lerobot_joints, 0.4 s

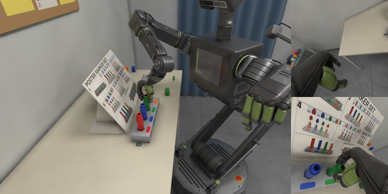R joints 123 9 -114 111 103 -98 158, 392 -75 106, 0 0 -100, 38 -93 0, 30, tips 14 25 124, 24 70 125, 6 69 125, -10 41 56, -22 41 51. L joints 131 88 -80 109 98 -102 18, 340 431 300, 0 0 -100, -100 9 0, 27, tips 15 -17 125, 15 -75 125, 6 -44 74, -10 -41 66, -21 -39 59. Torso joints 279. Base. Camera 700 627 599, -34 -78 -53, -89 44 -8
{"right_j1.pos": 122.9, "right_j2.pos": 9.4, "right_j3.pos": -114.5, "right_j4.pos": 110.5, "right_j5.pos": 102.7, "right_j6.pos": -98.1, "right_j7.pos": 157.8, "right_grip.pos": 31, "right_thumb_x.pos": 14.1, "right_thumb_y.pos": 24.5, "right_thumb_z.pos": 124.1, "right_index_x.pos": 23.7, "right_index_y.pos": 69.9, "right_index_z.pos": 125.1, "right_middle_x.pos": 6.0, "right_middle_y.pos": 69.4, "right_middle_z.pos": 125.2, "right_ring_x.pos": -10.0, "right_ring_y.pos": 41.4, "right_ring_z.pos": 56.4, "right_little_x.pos": -22.0, "right_little_y.pos": 40.8, "right_little_z.pos": 51.2, "left_j1.pos": 130.9, "left_j2.pos": 88.2, "left_j3.pos": -80.0, "left_j4.pos": 108.6, "left_j5.pos": 97.6, "left_j6.pos": -102.3, "left_j7.pos": 17.7, "left_grip.pos": 28, "left_thumb_x.pos": 15.2, "left_thumb_y.pos": -17.3, "left_thumb_z.pos": 124.9, "left_index_x.pos": 15.4, "left_index_y.pos": -75.4, "left_index_z.pos": 125.5, "left_middle_x.pos": 6.1, "left_middle_y.pos": -43.9, "left_middle_z.pos": 74.2, "left_ring_x.pos": -9.9, "left_ring_y.pos": -40.6, "left_ring_z.pos": 65.7, "left_little_x.pos": -21.1, "left_little_y.pos": -38.9, "left_little_z.pos": 59.3, "t1.pos": 278.7, "forward.pos": 0.0, "left.pos": 0.0, "turn_left.pos": 0.0}

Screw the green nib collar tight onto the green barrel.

{"right_j1.pos": 125.2, "right_j2.pos": 22.0, "right_j3.pos": -114.4, "right_j4.pos": 128.5, "right_j5.pos": 78.9, "right_j6.pos": -82.9, "right_j7.pos": 125.4, "right_grip.pos": 33, "right_thumb_x.pos": 15.1, "right_thumb_y.pos": 23.6, "right_thumb_z.pos": 124.1, "right_index_x.pos": 23.5, "right_index_y.pos": 69.6, "right_index_z.pos": 125.0, "right_middle_x.pos": 6.0, "right_middle_y.pos": 70.6, "right_middle_z.pos": 125.3, "right_ring_x.pos": -10.0, "right_ring_y.pos": 40.4, "right_ring_z.pos": 63.4, "right_little_x.pos": -20.4, "right_little_y.pos": 37.8, "right_little_z.pos": 57.7, "left_j1.pos": 130.8, "left_j2.pos": 88.3, "left_j3.pos": -80.1, "left_j4.pos": 108.7, "left_j5.pos": 97.6, "left_j6.pos": -102.2, "left_j7.pos": 17.7, "left_grip.pos": 28, "left_thumb_x.pos": 15.3, "left_thumb_y.pos": -17.4, "left_thumb_z.pos": 124.9, "left_index_x.pos": 15.3, "left_index_y.pos": -76.0, "left_index_z.pos": 125.4, "left_middle_x.pos": 6.0, "left_middle_y.pos": -44.0, "left_middle_z.pos": 74.4, "left_ring_x.pos": -10.1, "left_ring_y.pos": -40.6, "left_ring_z.pos": 65.4, "left_little_x.pos": -20.8, "left_little_y.pos": -38.8, "left_little_z.pos": 59.4, "t1.pos": 279.3, "forward.pos": 0.0, "left.pos": 0.2, "turn_left.pos": 0.0}
